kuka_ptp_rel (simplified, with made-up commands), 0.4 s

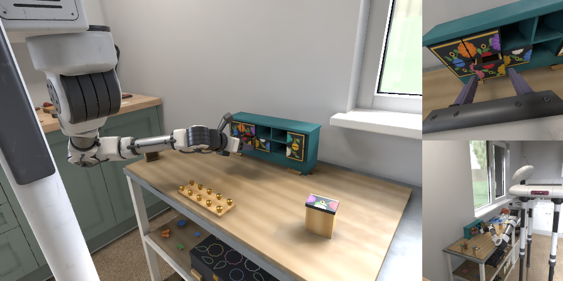R joints -89 57 117 135 7 -59 -65, 722 25 87, 91 0 -42, 0 -100 0, 67. Torso joints 651. Base. Camera 99 -490 427, 63 69 -36, 71 -70 -8

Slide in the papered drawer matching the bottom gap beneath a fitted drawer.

PTP_REL {A1 3.04, A2 -1.55, A3 -1.88, A4 -1.25, A5 -0.23, A6 -1.64, A7 0.59}
SET_torso({t1 -1.1})
